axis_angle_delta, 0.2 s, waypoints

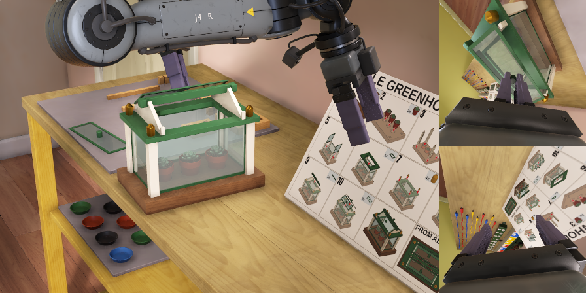R 406 -304 261, 32 -22 -92, 56 83 0, 94. L 170 93 205, 16 -55 -82, 53 75 -40, 12. Base. Camera -17 -1251 688, 18 89 -42, 98 -20 0

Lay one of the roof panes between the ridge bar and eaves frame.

left position: 0.0 -0.1 -0.5; rotation: 0.65 0.21 0.73 0.5; gripper: 0.0
